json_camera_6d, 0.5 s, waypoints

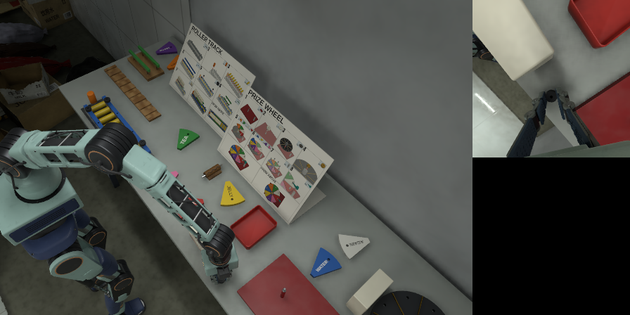R -48 378 1208, -1 59 81, 96 -22 18, 23. Base. Camera 1223, 1 -59 -80
{"arm": {"position": [-0.048, 0.378, 1.208], "rotation": [-0.283, -0.776, 0.564, 0.959, -0.222, 0.176], "gripper": 0.023}, "base": [0.000, 0.000, 0.000]}

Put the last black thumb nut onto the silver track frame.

{"arm": {"position": [-0.065, 0.311, 1.153], "rotation": [-0.384, -0.746, 0.544, 0.923, -0.307, 0.231], "gripper": 0.014}, "base": [0.000, 0.000, 0.000]}
